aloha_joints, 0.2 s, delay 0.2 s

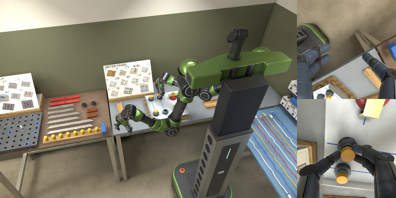R joints -48 39 60 -23 -66 -143, 559 248 104, 0 0 -100, -97 -23 0, 21, tips 0 -18 144, 12 19 146, -12 20 146. L joints 86 8 126 24 -100 153, 152 635 201, 0 0 -100, 67 74 0, 64, tips 0 41 145, 12 -40 146, -12 -40 146. Torso joints 658. Base. Camera -859 701 1423, 71 -18 -68, -25 -97 -2
[1.506, 0.137, 2.205, 0.417, -1.745, 2.669, 0.51, 0.000, 0.041, 0.145, 0.012, -0.040, 0.146, -0.012, -0.040, 0.146, -0.834, 0.675, 1.056, -0.407, -1.156, -2.488, 0.16, 0.000, -0.018, 0.144, 0.012, 0.019, 0.146, -0.012, 0.020, 0.146, 0.658, 0.000, 0.000, 0.000]

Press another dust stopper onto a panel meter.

[1.506, 0.137, 2.205, 0.416, -1.745, 2.670, 0.51, 0.000, 0.041, 0.145, 0.012, -0.040, 0.147, -0.012, -0.040, 0.146, -0.833, 0.675, 1.051, -0.408, -1.152, -2.486, 0.04, 0.000, -0.007, 0.141, 0.012, 0.009, 0.143, -0.012, 0.006, 0.141, 0.658, 0.000, 0.000, 0.000]
